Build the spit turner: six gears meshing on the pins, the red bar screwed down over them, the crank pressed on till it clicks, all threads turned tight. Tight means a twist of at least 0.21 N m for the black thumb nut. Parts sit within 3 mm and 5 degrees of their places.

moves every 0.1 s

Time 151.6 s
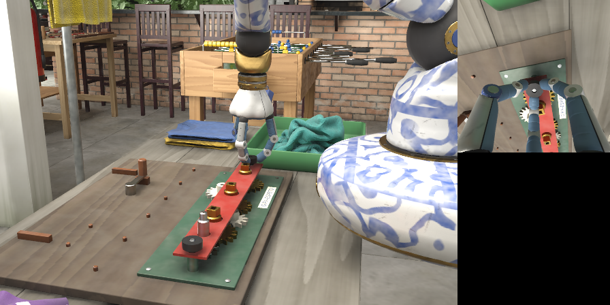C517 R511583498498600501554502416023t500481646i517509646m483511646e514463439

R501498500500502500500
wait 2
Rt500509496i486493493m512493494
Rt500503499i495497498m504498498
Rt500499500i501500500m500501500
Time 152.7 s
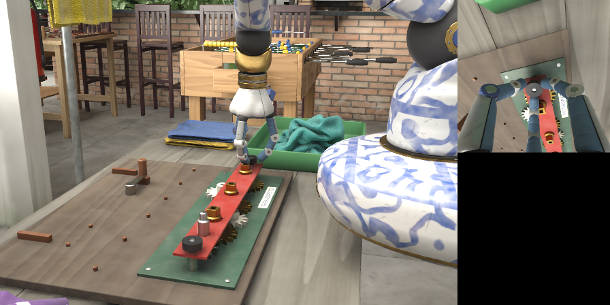C517 R512583498498600501552502415030t500477646i520511647m480512646e514463439

Rt500499500m499500500
Rt500499500i501501500
R500499500500496500500t500498500
R500494500500477500500m499500500
R500489500500456499500
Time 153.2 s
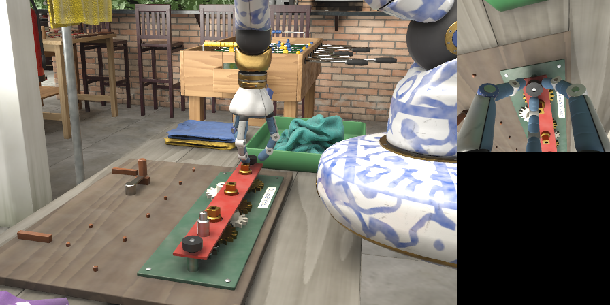C517 R511582498498600501563502423033t500476646i521512647m479513646e515462439

R501489500500445499500
R501492500500442499500
R500496501500442499500
R500498501500443500500
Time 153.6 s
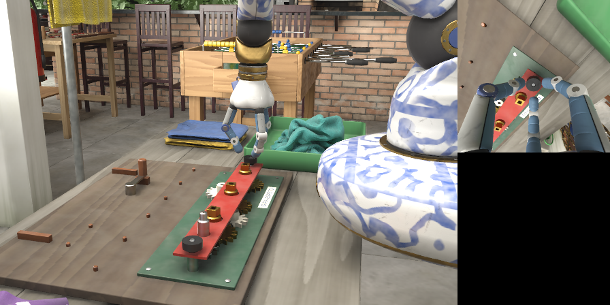C517 R512578498499600500600501495034t500475646i521512647m478513646e522455444

R500499500499443500500
R500500500500443499500
R500500500500443499500
R500500500500444499500
